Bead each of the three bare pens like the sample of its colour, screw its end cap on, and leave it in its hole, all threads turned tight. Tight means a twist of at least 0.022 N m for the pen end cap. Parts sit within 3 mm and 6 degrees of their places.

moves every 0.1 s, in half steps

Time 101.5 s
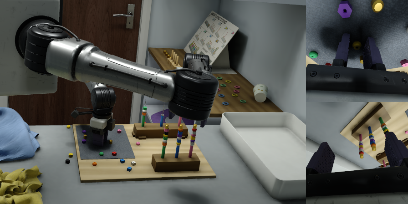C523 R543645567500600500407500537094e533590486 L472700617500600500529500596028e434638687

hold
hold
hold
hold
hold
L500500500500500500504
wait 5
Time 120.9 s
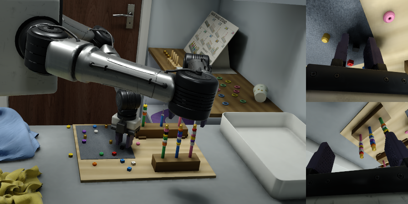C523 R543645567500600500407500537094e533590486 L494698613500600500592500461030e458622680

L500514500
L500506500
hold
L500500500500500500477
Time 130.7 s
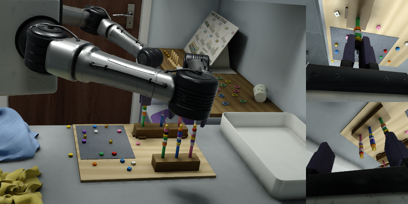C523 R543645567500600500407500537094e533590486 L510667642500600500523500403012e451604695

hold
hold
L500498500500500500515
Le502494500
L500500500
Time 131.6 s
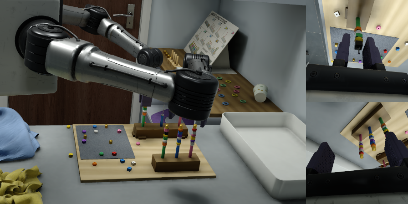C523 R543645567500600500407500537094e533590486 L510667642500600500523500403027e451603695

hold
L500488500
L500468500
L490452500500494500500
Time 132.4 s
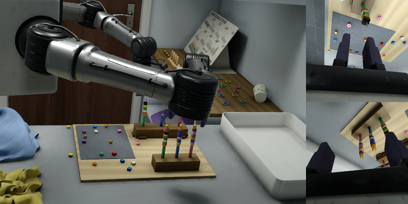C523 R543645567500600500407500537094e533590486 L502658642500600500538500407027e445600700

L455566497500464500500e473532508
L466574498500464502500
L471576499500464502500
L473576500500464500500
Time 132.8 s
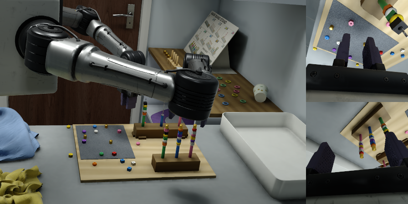C523 R543645567500600500407500537094e533590486 L494673642500600500561500421027e440608701

L473576500500464500500
L477566501500470500500
L484548500500480500500
L490526500500488498500
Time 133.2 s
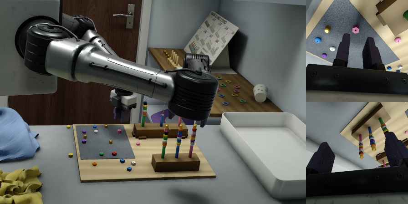C523 R543645567500600500407500537094e533590486 L489687642499600500577500436027e436616699

L496514501
hold
hold
hold
hold
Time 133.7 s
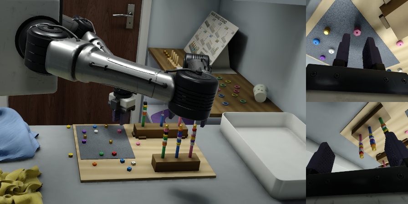C523 R543645567500600500407500537094e533590486 L488689642500600500578500438027e436617699

L500522500
L500542498
L499548498
L498540500
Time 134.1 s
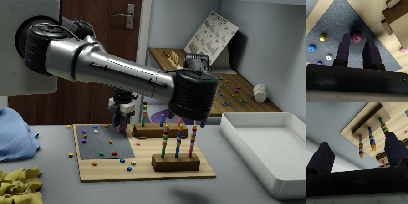C523 R543645567500600500407500537094e533590486 L488695642500600500578500438027e436620698

L500528500
L500516500
L500508500
hold
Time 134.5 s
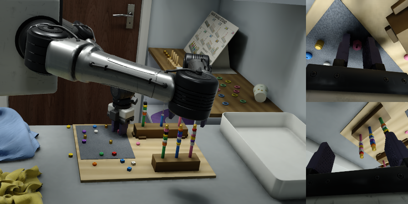C523 R543645567500600500407500537094e533590486 L488700642500600500578500437027e436623696

hold
L500500500500500500482
hold
hold
hold
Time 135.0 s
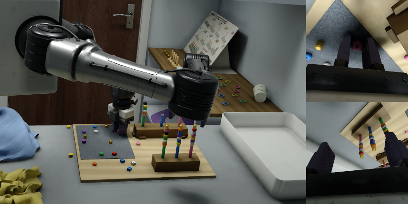C523 R543645567500600500407500537094e533590486 L488700642500600500578500437020e436623696

hold
hold
hold
hold
L502478500500496500500
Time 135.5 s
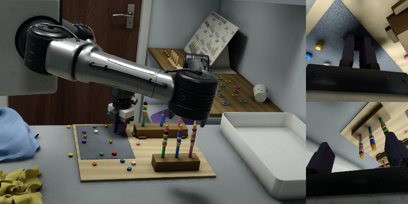C523 R543645567500600500407500537094e533590486 L488700642500600500578500437014e436623696

L504452501500490500500
L510422500500472500500e504466516
L515404499500454502500e506460516
L518394500500446502500
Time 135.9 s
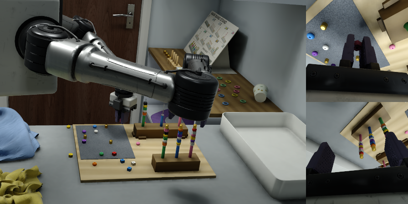C523 R543645567500600500407500537094e533590486 L490688642501600500586500450014e436616699

L520392501500446500500
L527394500500444500500
L537402501500444500500
L562428499500446502500
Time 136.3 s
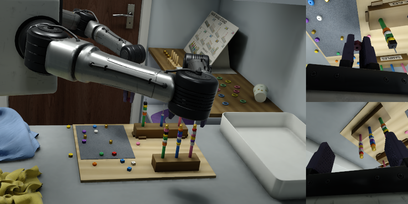C523 R543645567500600500407500537094e533590486 L495665642500600500599500489014e439609701

L581458499500450502500
L570482499500464500500
L543494500500480498500
L520502501
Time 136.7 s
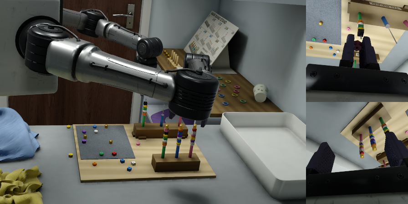C523 R543645567500600500407500537094e533590486 L510657642500600500598500521014e448607696

L510502502500496500500
hold
hold
hold
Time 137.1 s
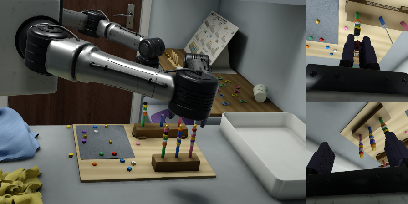C523 R543645567500600500407500537094e533590486 L511657642500600500597500523014e449608695

L500510498
L502518499
L500520498
L500518500
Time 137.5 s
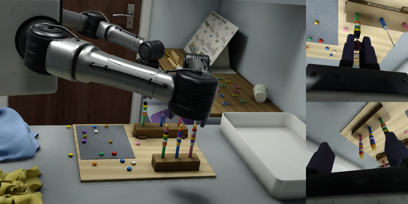C523 R543645567500600500407500537094e533590486 L511660642500600500597500523014e449609695

L500522500
L500524500e500504498
L500518500
hold
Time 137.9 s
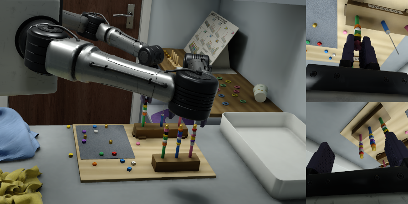C523 R543645567500600500407500537094e533590486 L511664642500600500597500523014e449610694

hold
hold
hold
L500500500500500500514
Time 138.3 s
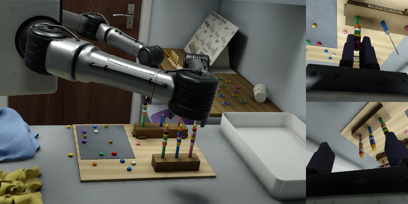C523 R543645567500600500407500537094e533590486 L511665642500600500597500523014e449610694

hold
hold
hold
hold
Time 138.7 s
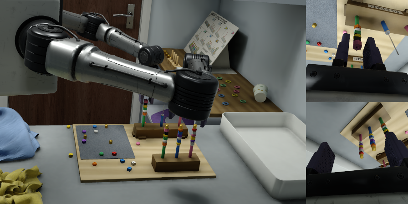C523 R543645567500600500407500537094e533590486 L511665642500600500597500523028e449610694

hold
L498486500
L498464500
L479450503500490500500
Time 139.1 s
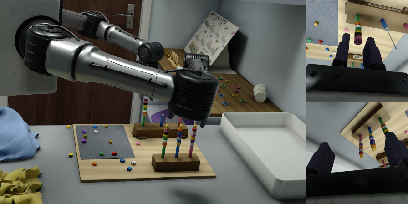C523 R543645567500600500407500537094e533590486 L510660642500600500597500523028e449609695

L445450505500472500500
L414476506500456500500
L400514506500450500500
L397542507500448502500
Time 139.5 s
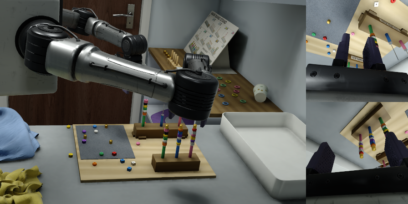C523 R543645567500600500407500537094e533590486 L492657643501600500585500553028e438608702

L400554506500448502500
L402558507500448500500
L402560507500448500500
L402560507500448500500
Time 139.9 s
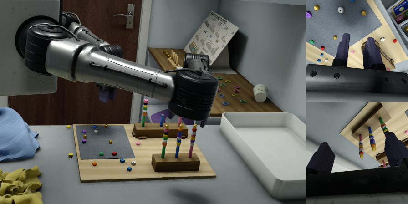C523 R543645567500600500407500537094e533590486 L474668645501600500562500578028e420615706

L402560507500448502500e419514511
L402560507500448502500
L403558507500448500500
L404558505500448500500
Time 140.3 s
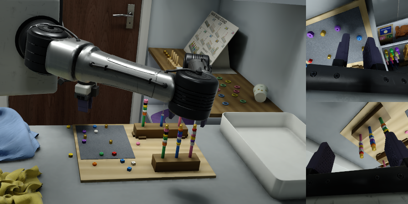C523 R543645567500600500407500537094e533590486 L450683647500600500523500597028e402618708

L404558505500450500500
L419548505500460500500
L445532505500478500500
L470518503500492500500
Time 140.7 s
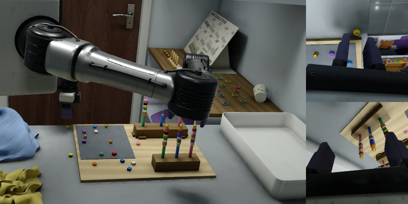C523 R543645567500600500407500537094e533590486 L435692648500600500499500600028e388618708

L487508501
L496504499
hold
L500500500
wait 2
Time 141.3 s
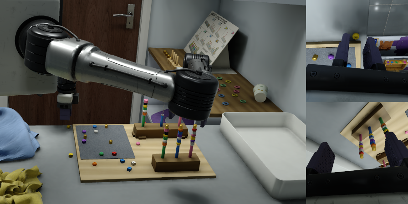C523 R543645567500600500407500537094e533590486 L434692648500600500499500600028e387618708

L500522500
L500542500
L500546500
L500538500
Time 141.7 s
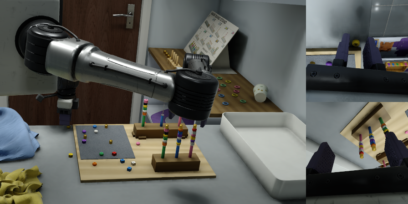C523 R543645567500600500407500537094e533590486 L434699648500600500499500600028e387621707

L500528500
L500518500
hold
hold
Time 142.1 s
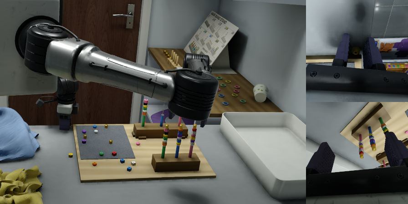C523 R543645567500600500407500537094e533590486 L434704648500600500499500600028e388623706

L500500502500498500481
hold
L500500500
hold
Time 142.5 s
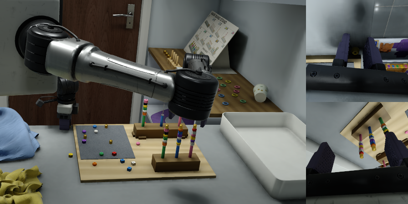C523 R543645567500600500407500537094e533590486 L434704648500600500498500600024e388623706

hold
hold
hold
hold
L502480500500500500504
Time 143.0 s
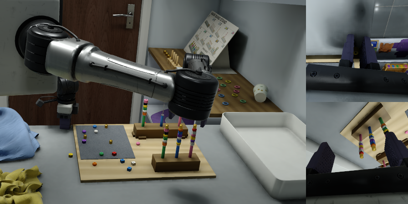C523 R543645567500600500407500537094e533590486 L434704648500600500498500600015e388623706

L506458500500502500500
L526436502500506500500e515474514
L549426502500512500500e533476514
L572432501500516500500
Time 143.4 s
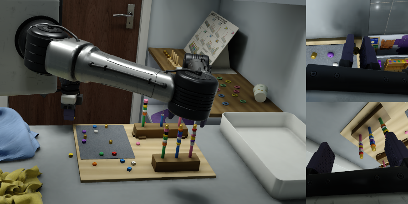C523 R543645567500600500407500537094e533590486 L439691648500600500503500600015e391618708

L587444499500518500500
L595452499500518502500
L597452501500520500500
L596452503500520500500
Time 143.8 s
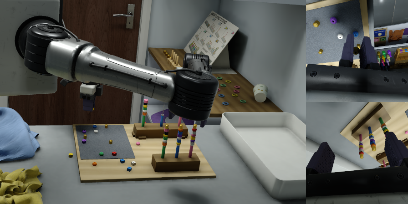C523 R543645567500600500407500537094e533590486 L459680648500600500517500599015e405618708

L594452503500518500500
L593454500500518500500
L595454501500518498500e577482488
L595452501500518498500
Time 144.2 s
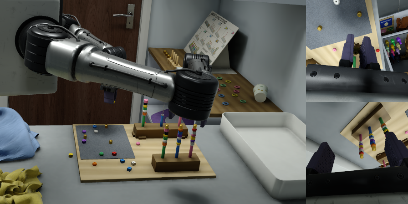C523 R543645567500600500407500537094e533590486 L479670648500600500530500595015e421616706

L595452501500518500500
L595452501500518500500
L595454501500520500500
L597460501500520498500
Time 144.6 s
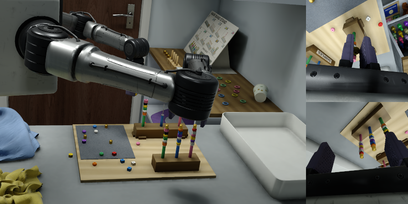C523 R543645567500600500407500537094e533590486 L500659648500600500543500590015e437612701

L598468502500518498500
L598484502500518500500
L593500500500516500500
L568510500500510498500
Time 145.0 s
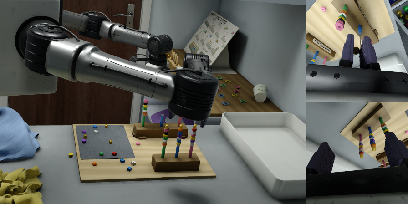C523 R543645567500600500407500537094e533590486 L520655648499600499555501584015e452609692

L541510500
L518508500
L508506502
hold
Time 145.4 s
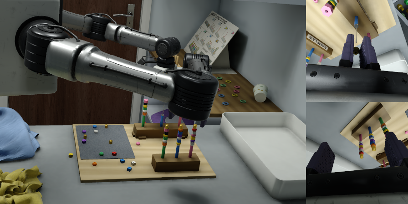C523 R543645567500600500407500537094e533590486 L526657648500600500556500583015e455609689

hold
L500500500
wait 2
L500508500
L498518500
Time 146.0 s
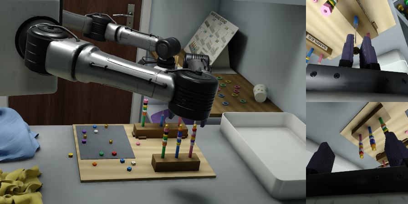C523 R543645567500600500407500537094e533590486 L526657648500600500556500583015e456610689

L498520500
L500520500e500502498
L500528500
L500538500
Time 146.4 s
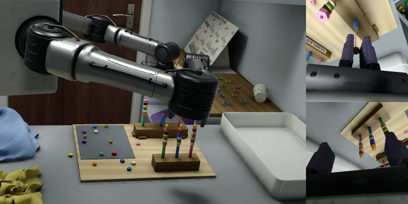C523 R543645567500600500407500537094e533590486 L526663648500600500556500583015e455611689

L500548498
L500552500
L500544500
L500532502
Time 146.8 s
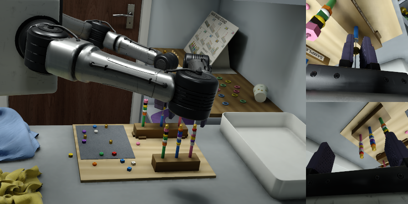C523 R543645567500600500407500537094e533590486 L526673648500600500556500583015e455616687

L500516500
hold
hold
L500500500
L500500500500500500510
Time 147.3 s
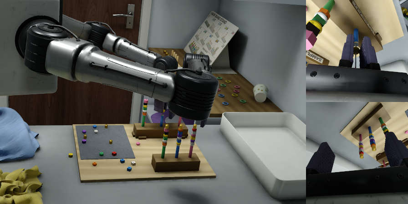C523 R543645567500600500407500537094e533590486 L526675648500600500556500583015e455617686

hold
hold
hold
L500496500
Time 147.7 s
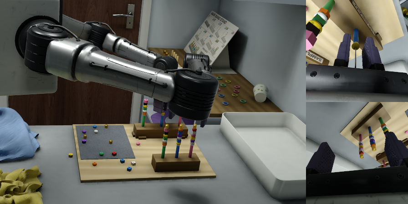C523 R543645567500600500407500537094e533590486 L526675648500600500556500583025e455617686

L500478500
L500456500
L502426500500502500500
L500408500500506500500
